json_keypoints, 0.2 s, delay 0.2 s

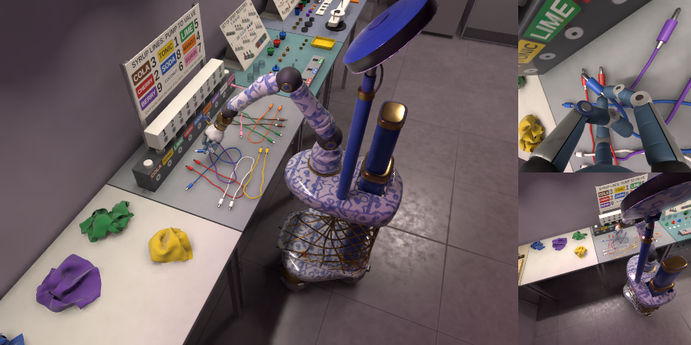R 597 154 924, 43 30 -85, -70 -48 -53, 15, tips 0 28 100, 9 1 145, -9 1 145. Base. Camera -143 1226 2169, 27 -62 -74, -92 -39 -1
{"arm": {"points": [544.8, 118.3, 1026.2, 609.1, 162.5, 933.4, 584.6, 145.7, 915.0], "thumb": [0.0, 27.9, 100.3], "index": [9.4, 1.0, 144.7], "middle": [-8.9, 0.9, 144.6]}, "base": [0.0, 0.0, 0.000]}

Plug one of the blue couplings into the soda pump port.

{"arm": {"points": [576.4, 42.0, 1026.4, 649.2, 58.5, 931.9, 632.9, 54.7, 920.8], "thumb": [0.0, 27.9, 100.6], "index": [-4.8, -2.0, 137.3], "middle": [4.2, -0.1, 138.5]}, "base": [-0.1, 0.0, 0.000]}
